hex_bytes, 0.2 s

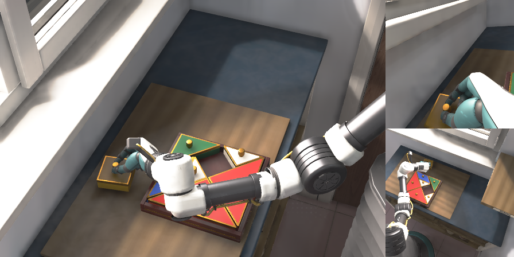R -176 1012 847, -74 67 8, 12 1 99, 3, tips 15 34 124, 16 60 125, 7 44 70, -10 40 62, -21 40 55. Base. Camera 1084, 0 72 69, 100 0 0

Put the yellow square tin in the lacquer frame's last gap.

8648376A5879800770FFF8008008008008008008018017EC8017FF7EF7FD8027F2800800800
